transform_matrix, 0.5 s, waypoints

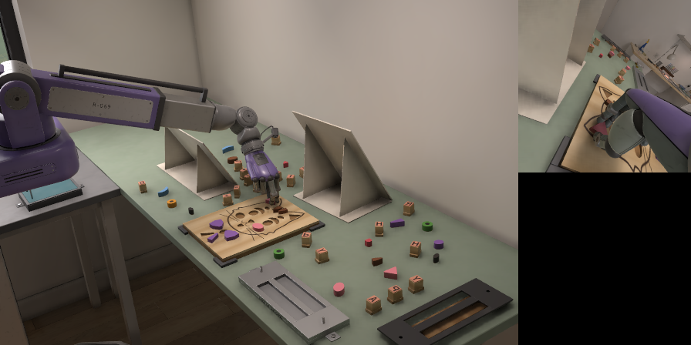R 627 -170 33, 2 -2 -100, -6 -100 2, 15, tips 15 32 122, 24 60 122, 6 62 123, -8 29 64, -17 31 57. Base. Camera -75 -1682 883, 37 83 -42, 89 -44 -9
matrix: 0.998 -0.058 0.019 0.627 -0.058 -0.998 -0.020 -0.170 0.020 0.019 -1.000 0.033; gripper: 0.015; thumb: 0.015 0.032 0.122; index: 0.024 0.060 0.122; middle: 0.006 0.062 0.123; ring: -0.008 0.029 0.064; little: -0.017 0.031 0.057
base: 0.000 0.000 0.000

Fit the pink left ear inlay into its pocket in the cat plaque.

matrix: 0.998 -0.058 0.021 0.627 -0.058 -0.998 -0.018 -0.169 0.022 0.017 -1.000 0.033; gripper: 0.021; thumb: 0.015 0.028 0.122; index: 0.024 0.065 0.123; middle: 0.006 0.067 0.123; ring: -0.007 0.029 0.063; little: -0.016 0.031 0.058
